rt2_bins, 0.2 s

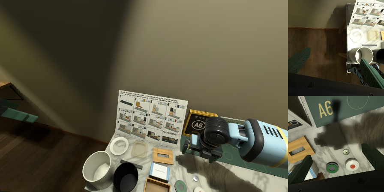R 404 -217 107, 0 1 -100, -21 -98 -1, 110. L 345 421 393, 39 -15 -91, -35 -94 1, 110. Base. Camera 167 10 632, 78 9 -62, 11 -99 0

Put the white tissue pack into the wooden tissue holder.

0 128 128 128 128 128 128 0 128 128 128 128 128 128 0 118 126 146
